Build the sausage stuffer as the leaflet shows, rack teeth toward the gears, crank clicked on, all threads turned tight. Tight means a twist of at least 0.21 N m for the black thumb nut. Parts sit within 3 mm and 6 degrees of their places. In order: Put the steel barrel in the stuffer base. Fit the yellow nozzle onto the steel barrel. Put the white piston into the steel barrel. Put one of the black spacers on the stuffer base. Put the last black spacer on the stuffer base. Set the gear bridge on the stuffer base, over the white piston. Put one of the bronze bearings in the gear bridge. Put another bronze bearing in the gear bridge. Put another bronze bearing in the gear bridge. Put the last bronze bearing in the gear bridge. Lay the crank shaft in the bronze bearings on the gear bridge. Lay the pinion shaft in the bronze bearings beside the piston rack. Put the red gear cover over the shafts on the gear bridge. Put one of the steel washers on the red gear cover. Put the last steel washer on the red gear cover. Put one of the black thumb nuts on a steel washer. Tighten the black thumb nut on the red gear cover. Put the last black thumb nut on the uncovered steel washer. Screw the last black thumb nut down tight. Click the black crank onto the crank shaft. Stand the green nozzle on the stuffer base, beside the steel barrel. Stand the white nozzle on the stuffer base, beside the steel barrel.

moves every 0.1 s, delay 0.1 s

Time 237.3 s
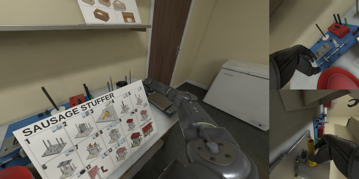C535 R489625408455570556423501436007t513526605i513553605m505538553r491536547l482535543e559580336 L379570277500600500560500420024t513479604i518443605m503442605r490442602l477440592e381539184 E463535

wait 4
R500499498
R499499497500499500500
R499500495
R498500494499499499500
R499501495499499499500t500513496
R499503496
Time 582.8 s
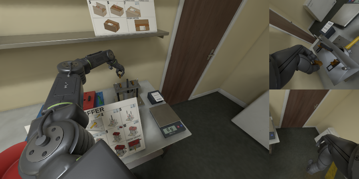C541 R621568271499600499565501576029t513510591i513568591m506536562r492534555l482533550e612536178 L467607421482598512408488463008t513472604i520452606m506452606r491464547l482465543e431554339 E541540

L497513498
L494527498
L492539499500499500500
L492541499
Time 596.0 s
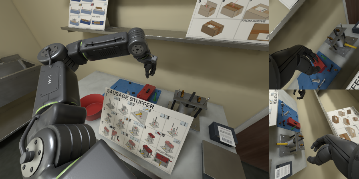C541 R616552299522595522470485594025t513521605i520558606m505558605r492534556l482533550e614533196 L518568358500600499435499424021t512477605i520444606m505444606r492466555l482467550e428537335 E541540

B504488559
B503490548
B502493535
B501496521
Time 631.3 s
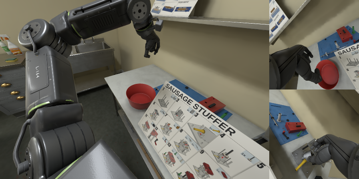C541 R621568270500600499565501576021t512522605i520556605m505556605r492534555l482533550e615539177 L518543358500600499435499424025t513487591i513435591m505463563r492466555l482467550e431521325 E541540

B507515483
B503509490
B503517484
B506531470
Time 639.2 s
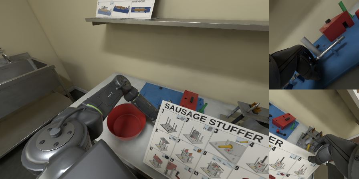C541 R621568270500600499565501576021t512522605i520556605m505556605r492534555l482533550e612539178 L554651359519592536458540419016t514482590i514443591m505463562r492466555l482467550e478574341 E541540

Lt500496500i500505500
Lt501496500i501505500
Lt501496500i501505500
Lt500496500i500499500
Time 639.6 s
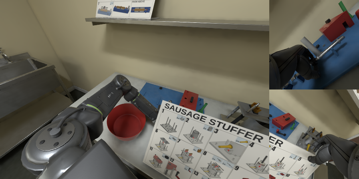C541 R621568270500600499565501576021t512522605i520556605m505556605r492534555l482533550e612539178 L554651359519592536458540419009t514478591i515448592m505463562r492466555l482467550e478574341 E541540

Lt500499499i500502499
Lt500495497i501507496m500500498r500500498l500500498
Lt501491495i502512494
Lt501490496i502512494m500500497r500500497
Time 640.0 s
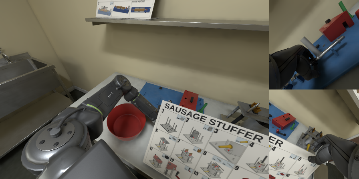C541 R621568270500600499565501576021t512522605i520556605m505556605r492534555l482533550e612539178 L554651359519592536458540419007t514476590i515449591m505463561r492466554l482467549e478574341 E541540

Lt501489496i502512494m500500498l501500498
Lm500500498r500500498
Lm500500497r500500498l501500498
Lr500500498l500500498
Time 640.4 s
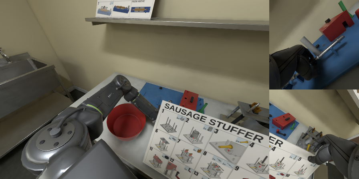C541 R621568270500600499565501576021t512522605i520556605m505556605r492534555l482533550e612539178 L554651359518592536458540419006t514475590i515450591m505463558r492467552l483467547e478574341 E541540

hold
L499498499m500500498r500500498l500500498
L499492499
L499484499501500499500
L499478499m500500498r500499499l500499499
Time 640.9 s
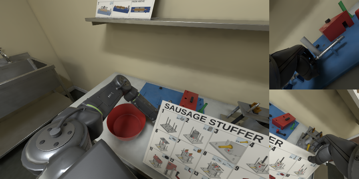C541 R621568270500600499565501576021t512522605i520556605m505556605r492534555l482533550e612539178 L554651359518592536458540419006t514475590i515450592m505463555r492467549l482467544e478574341 E541540

L498477499
L499483500
L499490500
Lr499499499l500499499
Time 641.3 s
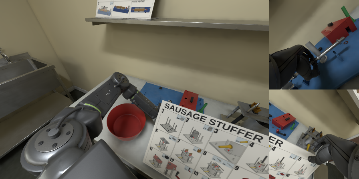C541 R621568270500600499565501576021t512522605i520556605m505556605r492534555l482533550e612539178 L554645359519591536458541419006t514475590i515450592m505463553r492466548l482466543e476571342 E541540

hold
hold
hold
Lr500499499
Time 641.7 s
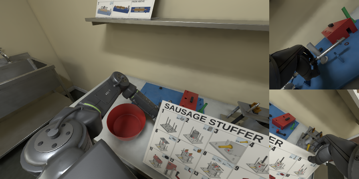C541 R621568270500600499565501576021t512522605i520556605m505556605r492534555l482533550e612539178 L554644359519591536458541419006t514475590i515450592m505463553r491465547l482465543e476571342 E541540

hold
hold
hold
L491489506498497501500e494490503
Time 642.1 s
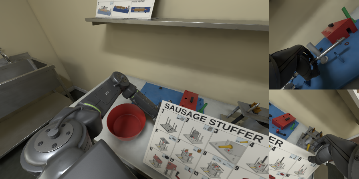C541 R621568270500600499565501576021t512522605i520556605m505556605r492534555l482533550e612539178 L554644359519591536458541419006t514475590i515450592m505463553r491464547l482465543e476571342 E541540

L483479514496494501500e484481506
L472466523493491501500e471471508
L465457529491489502500
L460451533490487502500
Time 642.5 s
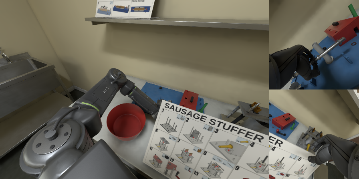C541 R621568270500600499565501576021t512522605i520556605m505556605r492534555l482533550e612539178 L550638362517593534462538416006t514475590i515450592m505463553r491464547l482465542e471565344 E541540

L458450535489486502500
L456452537489485502500e459471499
L454455539488485503500e461471496
Re500498501 L452460541488484503500
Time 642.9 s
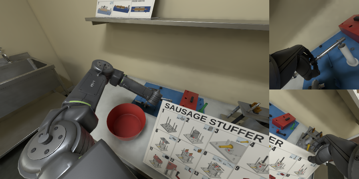C541 R621568270500600499565501576021t512522605i520556605m505556605r492534555l482533550e612539178 L537624373510596525475527407006t514475590i515450592m505463553r491464547l482465542e457555345 E541540

L449465543487483503500
L447470544486482503500
L447475545486482503500
L452479540488484503500
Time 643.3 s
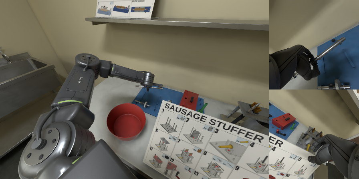C541 R621568270500600499565501576021t512522605i520556605m505556605r492534555l482533550e612539178 L521613387503599512492513401006t514475590i515450592m505463553r491464547l482465542e446549343 E541540

L460484533490487502500
L474489521
L486494510497496501500
hold
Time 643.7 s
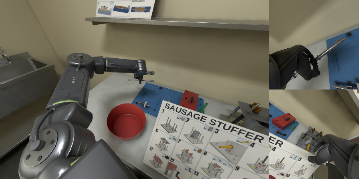C541 R621568270500600499565501576021t512522605i520556605m505556605r492534555l482533550e612539178 L508607398500600500507500400006t514475590i515450592m505463553r491464547l482465542e441548342 E541540

hold
hold
hold
R499498499 L500497499
R499492499e500492501 L500491499e502491500
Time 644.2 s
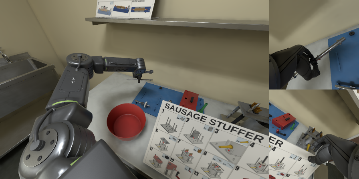C541 R621568270500600499565501576021t512522605i520556605m505556605r492534555l482533550e612539178 L506607399499600499508499400006t514475590i515450592m505463553r491464547l482465542e441548342 E541540

R499484499e500484501 L500483499e502483500
R499475499e500477502 L499474499e502476500
R499470498e500474502 L499469498e501474500
R500470498e500474502 L499469499e501474500
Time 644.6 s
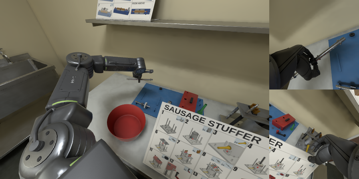C541 R621567270500600499565501576021t512522605i520556605m505556605r492534555l482533550e612538178 L506606399499600499508499400006t514475590i515450592m505463553r491464547l482465542e441547342 E541540

R500473499e501475502 L500473499e502475501
R500473499e501473502 L500473499e502474501
R499471499e501471502 L500470499e502472501
R499469499e500470501 L499468499e501470500
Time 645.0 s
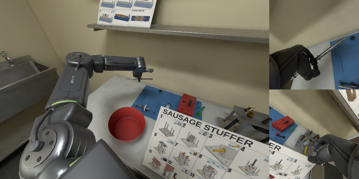C541 R621566270500600499565501576021t512522605i520556605m505556605r492534555l482533550e612538178 L506605399499600499508499400006t514475590i515450592m505463553r491464547l482465542e441547342 E541540

R499472498e500472501 L499471498e501472500
R499474498e500473501 L499473498e502473500
R499477499e501475501 L499476499e502475501
R500481499e501477501 L500481499e503477501
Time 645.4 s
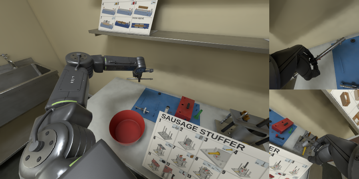C541 R621566270500600499565501576021t512522605i520556605m505556605r492534555l482533550e612538178 L506605399499600499508499400006t514475590i515450592m505463553r491464547l482465542e441547342 E541540

L500488499
hold
hold
hold
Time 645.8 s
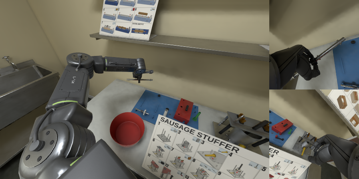C541 R621568270500600499565501576021t512522605i520556605m505556605r492534555l482533550e612539178 L506607399499600499508499400006t514475590i515450592m505463553r491464547l482465542e441547342 E541540

hold
B501495497
B503483489
B505468479
B506456471
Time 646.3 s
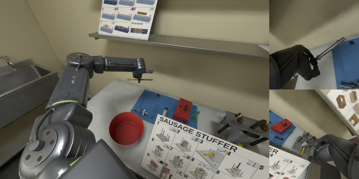C541 R622567270501600499565501576021t512522605i520556605m505556605r492534555l482533550e615539176 L507607399500600499508499400006t514475590i515450592m505463553r491464547l482465542e443547340 E541540

B507448466
B507446465
B507449467
B506458473
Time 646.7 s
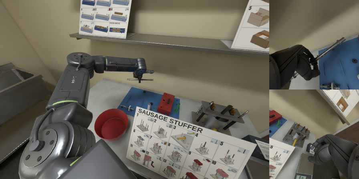C541 R621568269499600499565501576021t512522605i520556605m505556605r492534555l482533550e611539177 L507606399499600499508500400006t514475590i515450592m505463553r491464547l482465542e440547342 E541540

B504471481
L493501503 B502486490
B503491493
B509483487
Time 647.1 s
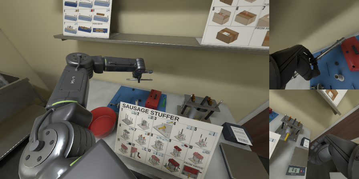C540 R620568270499600499565501576021t512522605i520556605m505556605r492534555l482533550e610538180 L505606400499600500508500400006t514475590i515450592m505463553r491464547l482465542e438547343 E540540

B516469476
B521458468
B523452463
B524451463
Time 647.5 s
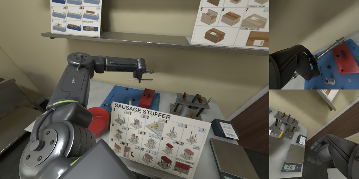C541 R623567269501600499565501576021t512522605i520556605m505556605r492534555l482533550e616539176 L508607398500600499508499400006t514475590i515450592m505463553r491464547l482465542e446547340 E541540

B521456467
B516467475
B509481485
B506492492
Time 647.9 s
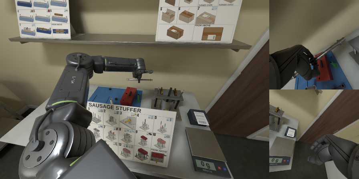C540 R620569270499600499565501576021t512522605i520556605m505556605r492534555l482533550e609539178 L505606399499600500508500400006t514475590i515450592m505463553r491464547l482465542e437547342 E540540

B510491490
Lt502490496i503512493 B520481480
B530469470
B537462464
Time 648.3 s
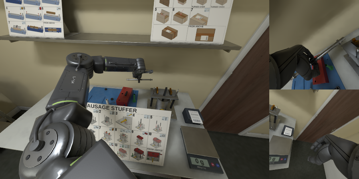C541 R622566270501600499565500576021t512522605i520556605m505556605r492534555l482533550e617539177 L508607399501600499508499400006t514475590i515450592m505463553r491464547l482465542e446547341 E541540

B539460462
B537463464
B530470470
B520480480
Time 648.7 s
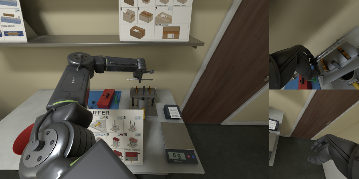C541 R621569270499600499565502576021t512522605i520556605m505556605r492534555l482533550e609539177 L506607399498600499508499400006t515475590i515450592m505463553r491464547l482465542e438547342 E540540

B508492492
hold
hold
hold
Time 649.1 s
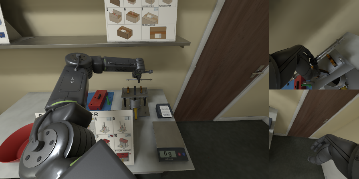C541 R620568270500600499565501576021t512522605i520556605m505556605r492534555l482533550e611539178 L505606399499600499508499400006t515475590i515450592m505463553r491464547l482465542e439547342 E540540

hold
hold
hold
hold
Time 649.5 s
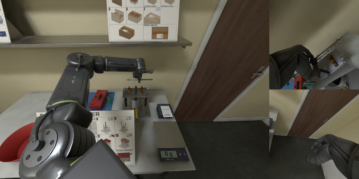C541 R621568270500600499565501576021t512522605i520556605m505556605r492534555l482533550e612539178 L506607399499600499508499400006t515475590i515450592m505463553r491464547l482465542e441547342 E541540

hold
hold
hold
hold
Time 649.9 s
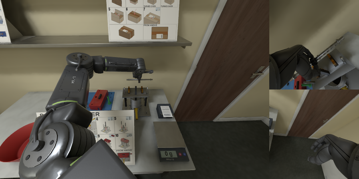C541 R621568270500600499565501576021t512522605i520556605m505556605r492534555l482533550e613539178 L506607399500600499508499400006t515475590i515450592m505463553r491464547l482465542e441547342 E541540

hold
hold
L498502509
L498509519
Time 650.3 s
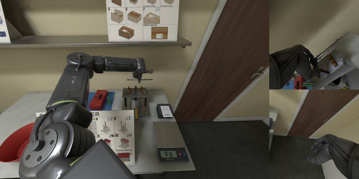C541 R621568270500600499565501576021t512522605i520556605m505556605r492534555l482533550e612539178 L506607399499600499508499400006t515475590i515450592m505463553r491464547l482465542e441547342 E541540

L499523526500499500500
L499536526
L499547523
L498551520
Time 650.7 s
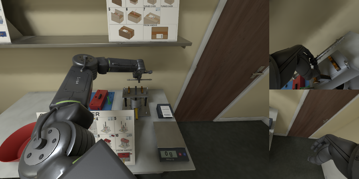C541 R621568270500600499565501576021t512522605i520556605m505556605r492534555l482533550e612539178 L506613406499600499509499400006t515475590i515450592m505463553r491464547l482465542e446550343 E541540

L499548515e523521504
L498540511
L498526506
hold
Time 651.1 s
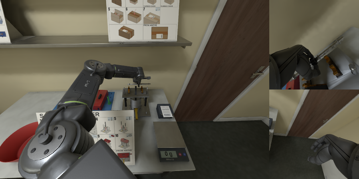C541 R621568270500600499565501576021t512522605i520556605m505556605r492534555l482533550e612539177 L506629412499600498509499400006t515475590i515450592m505463553r491464547l482465542e452557344 E541540

hold
L500500499
hold
hold
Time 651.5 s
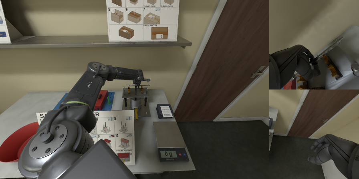C541 R621568270500600499565501576021t512522605i520556605m505556605r492534555l482533550e612539178 L506632413499600499509499400006t515475590i515450592m505463553r491464547l482465542e454559345 E541540

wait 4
Lt500490496
L500498499500500498500
L501498498501502494500
L502498497501504491500
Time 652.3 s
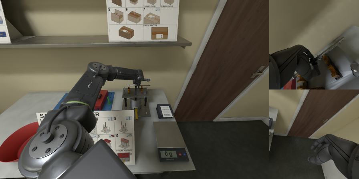C541 R621568270500600499565501576021t512522605i520556605m505556605r492534555l482533550e612539178 L506632413500600499509499400006t515475590i515450592m505463553r491464547l482465542e454559344 E541540

L502497496501505489500
L502498496501505489500
L501500497
L501503498500502495500
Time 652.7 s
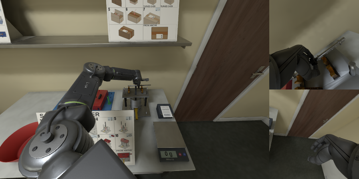C541 R621568270500600499565501576021t512522605i520556605m505556605r492534555l482533550e612539177 L507632413510599500504499400006t514475590i515450592m505463553r491464547l482465542e449559344 E541540

L500504499
L500504499500500498500
L499504499500500498500
L498503498
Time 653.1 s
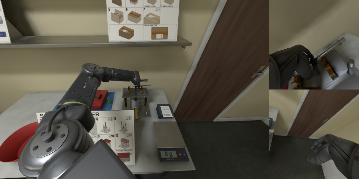C541 R621568270500600499565501576021t512522605i520556605m505556605r492534555l482533550e612539178 L508633412514599500503499400006t514475590i515450592m505463553r491464547l482465542e448560344 E541540

L497502498
L497501499500500499500
L497500499
L497500499
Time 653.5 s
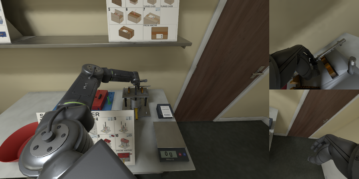C541 R621568270500600499565501576021t512522605i520556605m505556605r492534555l482533550e612539178 L507635412516599500503499400006t514475590i515450592m505463553r491464547l482465542e447561344 E541540

L498502498500500502500
L499503498500500504500
L500504499500500506500
L500504499500500507500
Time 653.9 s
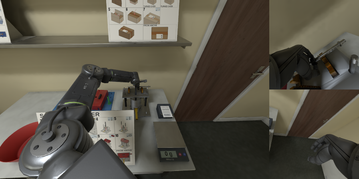C541 R621568270500600499565501576021t512522605i520556605m505556605r492534555l482533550e612539178 L507635412514599499503499400006t514475590i515450592m505463553r491464547l482465542e448561344 E541540

L500504499500500506500
L501503498500500505500
hold
L501501498500500502500
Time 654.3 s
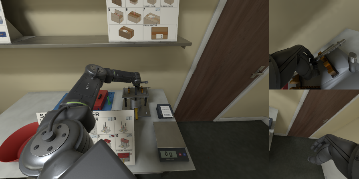C541 R621568270500600499565501576021t512522605i520556605m505556605r492534555l482533550e612539178 L507637412508600499503499400006t514475590i515450591m505463553r491464547l482465542e451562344 E541540

L501500499
hold
L500499499
L499500499
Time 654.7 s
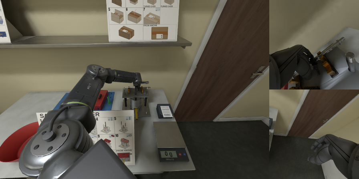C541 R621568270500600499565501576021t512522605i520556605m505556605r492534555l482533550e612539178 L507638412506600499503499400006t514475590i515450591m505463553r491464547l482465542e452562344 E541540

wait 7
Lt500494498i501507497
Lt500499500i500502500
Lt500501500i500499500
Lt500502500
